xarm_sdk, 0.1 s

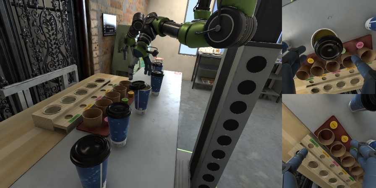R 466 -158 226, 0 0 -100, -81 59 0, 98, tips 0 -59 146, 12 57 147, -12 56 147. L 330 91 219, 0 0 -100, 44 90 0, 105, tips 0 62 145, 12 -60 147, -12 -60 147. Base. Camera 166 746 438, 20 -88 -43, -96 -26 7
right.set_servo_cartesian([465.8, -157.6, 226.5, 179.9, 0.0, -125.9])
right.set_gripper_position(661)
right.move_thumb(0.0, -58.6, 145.9)
right.move_index(11.5, 56.7, 146.8)
right.move_middle(-11.5, 56.4, 146.8)
left.set_servo_cartesian([329.5, 91.3, 218.9, -179.9, 0.1, 154.1])
left.set_gripper_position(704)
left.move_thumb(0.0, 61.5, 145.2)
left.move_index(11.5, -60.5, 146.7)
left.move_middle(-11.5, -59.7, 146.8)
base.move(0.0, 0.0, 0.0)

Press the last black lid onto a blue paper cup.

right.set_servo_cartesian([466.1, -157.8, 226.2, 179.9, 0.1, -125.9])
right.set_gripper_position(659)
right.move_thumb(0.0, -58.5, 145.9)
right.move_index(11.5, 56.9, 146.8)
right.move_middle(-11.5, 56.6, 146.8)
left.set_servo_cartesian([333.3, 91.3, 213.4, -178.7, -1.9, 154.1])
left.move_index(11.5, -60.2, 146.7)
left.move_middle(-11.5, -60.0, 146.6)
